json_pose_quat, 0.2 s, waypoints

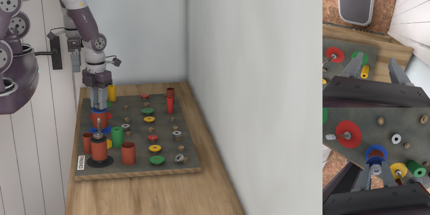R 354 -2 118, 0 0 -100, 75 -66 0, 28. L 266 295 162, 0 1 -100, -1 100 1, 66. Base. Camera 428 -1650 798, 8 92 -39, 100 -10 -2
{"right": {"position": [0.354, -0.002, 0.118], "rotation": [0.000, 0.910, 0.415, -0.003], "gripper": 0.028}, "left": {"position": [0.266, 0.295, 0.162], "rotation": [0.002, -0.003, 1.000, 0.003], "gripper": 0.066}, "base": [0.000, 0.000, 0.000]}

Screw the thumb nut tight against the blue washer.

{"right": {"position": [0.353, -0.001, 0.118], "rotation": [0.001, 0.838, 0.546, 0.001], "gripper": 0.039}}
